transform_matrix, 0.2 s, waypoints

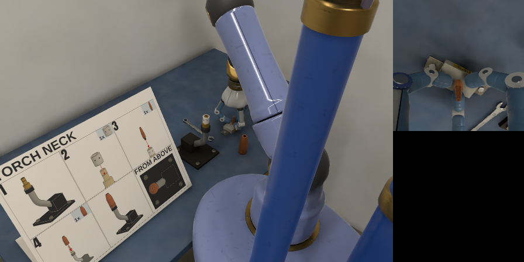R 495 -155 867, -1 0 -100, -34 94 0, 20, tips 0 -18 133, 16 9 132, -15 9 133. Base. Camera -265 391 1619, 67 -36 -65, -46 -89 2
matrix: -0.941 -0.338 -0.012 0.495 -0.338 0.941 -0.004 -0.155 0.013 0.000 -1.000 0.867; gripper: 0.020; thumb: 0.000 -0.018 0.133; index: 0.016 0.009 0.132; middle: -0.015 0.009 0.133
base: 0.000 0.000 0.000

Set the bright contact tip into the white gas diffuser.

matrix: -0.941 -0.338 -0.011 0.495 -0.338 0.941 -0.005 -0.155 0.012 -0.001 -1.000 0.867; gripper: 0.012; thumb: 0.000 -0.013 0.133; index: 0.012 0.007 0.132; middle: -0.010 0.007 0.133
